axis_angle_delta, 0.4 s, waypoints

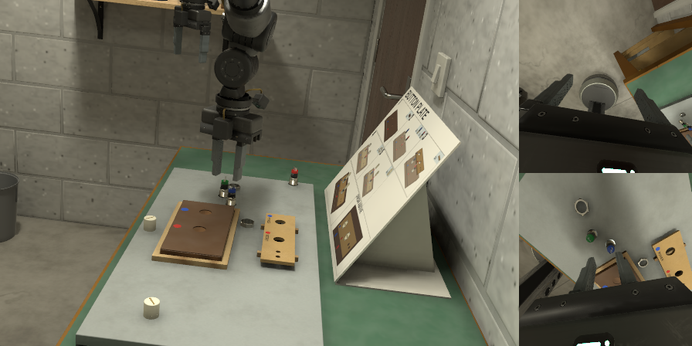R 408 -450 89, 0 0 -100, 40 -91 0, 36. L 651 54 220, 0 0 -100, 0 -100 0, 110. Base. Camera -313 -1330 498, 64 69 -34, 76 -64 11

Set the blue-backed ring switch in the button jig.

right position: 1.1 -0.8 -0.1; rotation: 0.00 0.00 1.00 4.5
left position: 0.0 0.0 0.0
base: 0.0 0.0 0.0
